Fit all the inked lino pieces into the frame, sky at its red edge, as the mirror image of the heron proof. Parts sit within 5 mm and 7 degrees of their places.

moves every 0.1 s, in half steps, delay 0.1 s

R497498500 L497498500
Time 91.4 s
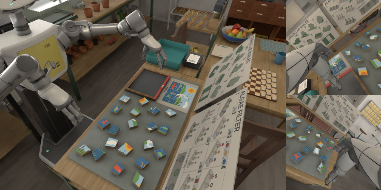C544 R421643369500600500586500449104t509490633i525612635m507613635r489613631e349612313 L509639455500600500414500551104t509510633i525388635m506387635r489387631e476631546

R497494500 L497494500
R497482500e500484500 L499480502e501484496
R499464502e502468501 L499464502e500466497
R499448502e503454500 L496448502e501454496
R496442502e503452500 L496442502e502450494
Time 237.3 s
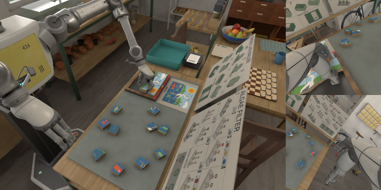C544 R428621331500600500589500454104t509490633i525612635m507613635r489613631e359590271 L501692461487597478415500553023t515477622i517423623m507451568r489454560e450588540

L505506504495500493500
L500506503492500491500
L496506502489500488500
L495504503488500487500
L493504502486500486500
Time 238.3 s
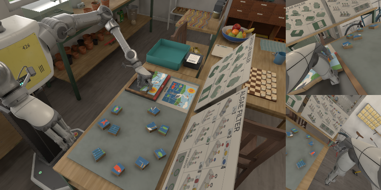C544 R428621331500600500589500454104t509490633i525612635m507613635r489613631e359590271 L501696462505592462418525551023t515477622i517423623m507451568r489454560e429618554

L498498496
Lt502491499i501509498
Lt500498500i500503500
L498496499t500501500i500499500
L500498497
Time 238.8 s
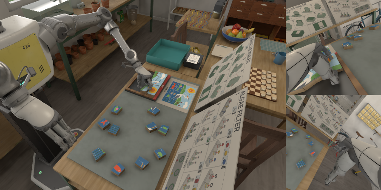C544 R428621331500600500589500454104t509490633i525612635m507613635r489613631e359590271 L501696462505592462418526551025t515478623i517422624m507451568r489454560e429618554

L501496498i500499499
L501490498t500501500
L498484499t500503500i500497500
L496478499t500504500i500497500
L495474496t500502500m500501505r500502505
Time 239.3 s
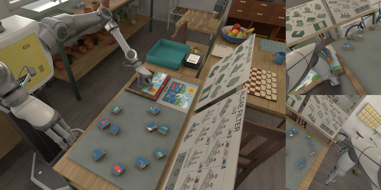C544 R428621331500600500589500454104t509490633i525612635m507613635r489613631e359590271 L502694462505592462418525551027t515480622i517420623m507451568r489454560e430616554

L492476488i499499500m500501506r500503507
L487482476502502501500m500500506r500502508
L475490455503504503500m500500507r500501506
L465494436503506503500m500500506r500500504
L457496418502506504500m500501505r500500503
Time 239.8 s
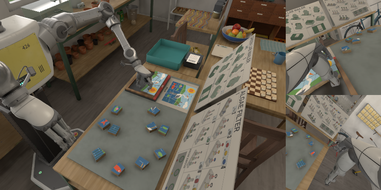C544 R428621331500600500589500454104t509490633i525612635m507613635r489613631e359590271 L498690455504593463418524552030t514481622i516418623m507452577r489457569e438606550

L450496410503508505500
L447498408506508505500
L446498406506508505500
L446498406506508505500
L447498405506508505500
